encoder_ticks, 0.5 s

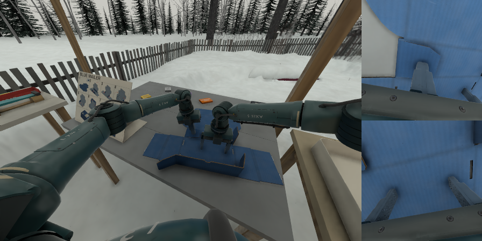R joints 98 11 -116 77 -77 68 -120, 508 -37 15, 1 0 -100, 2 -100 0, 99. L joints 79 18 -83 57 -87 76 -144, 591 74 23, 1 -29 -96, -1 -96 29, 0. Torso joints 300. Base. Head 14 37. Camera 110 21 462, 77 20 -61, 25 -97 0
3158,2178,731,2923,1176,2826,681,99,2946,2257,1100,2701,1057,2913,415,0,300,0,0,2048,2211,2474

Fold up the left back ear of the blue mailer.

3140,2172,721,2910,1168,2813,677,100,3008,2269,1103,2699,1067,2991,418,40,299,0,0,2048,2211,2474
